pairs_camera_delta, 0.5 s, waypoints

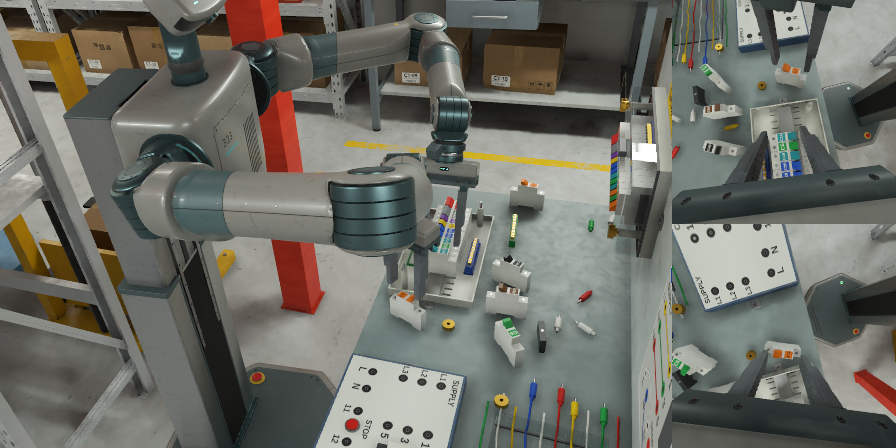R 138 118 1272, 8 79 61, -71 -38 59, 58. L 221 29 1369, -4 96 26, -94 -13 32, 58. Base. Camera 977, -9 -79 -61

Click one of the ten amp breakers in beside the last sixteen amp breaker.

R: position x=+5 y=+0 z=+5 rotation rx=+0.2 ry=+0.0 rz=-0.5 | L: position x=+138 y=-103 z=+85 rotation rx=+13.3 ry=+4.1 rz=-3.1 | base forward=+0 left=+0 turn_left=+0.0
